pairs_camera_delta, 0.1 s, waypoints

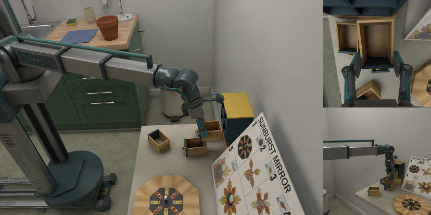R 159 79 965, 35 73 59, 1 62 -78, 57. Camera 1619, -9 -78 -62

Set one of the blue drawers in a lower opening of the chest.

position x=+1 y=-3 z=+4 rotation rx=+0.5 ry=+2.6 rz=+1.8 grip=-11
